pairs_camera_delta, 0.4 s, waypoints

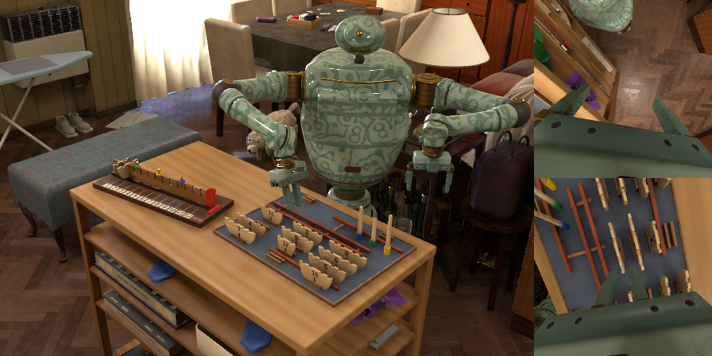R 82 79 1770, 20 95 25, -76 31 -57, 23. L 522 30 1912, 1 88 47, 99 4 -10, 110. Base. Camera 1016, -1 -88 -47

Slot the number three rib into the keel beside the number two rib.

R: position x=+22 y=+40 z=+5 rotation rx=-0.5 ry=-2.4 rz=-1.3 | L: position x=-1 y=+0 z=+0 | base forward=+0 left=+0 turn_left=+0.0
